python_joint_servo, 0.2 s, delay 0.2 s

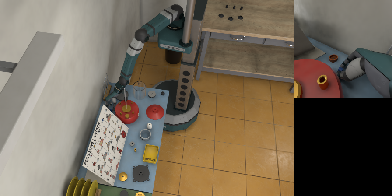R joints -62 83 70 -24 52, 359 644 14, -24 57 -79, 92 39 0, 5, tips 16 33 125, 15 63 126, 6 44 66. Torso joints 785. Base. Camera -226 1664 1763, 17 -56 -81, -96 -29 0
arm.servo_j([-1.086, 1.456, 1.222, -0.426, 0.914])
arm.gripper.move(0.005)
arm.move_thumb(0.016, 0.033, 0.125)
arm.move_index(0.015, 0.063, 0.126)
arm.move_middle(0.006, 0.044, 0.066)
torso.move(0.785)
base.move(0.000, 0.000, 0.000)

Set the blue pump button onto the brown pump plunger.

arm.servo_j([-1.086, 1.459, 1.219, -0.425, 0.913])
arm.gripper.move(0.017)
arm.move_thumb(0.015, 0.025, 0.125)
arm.move_index(0.015, 0.069, 0.126)
arm.move_middle(0.006, 0.044, 0.068)
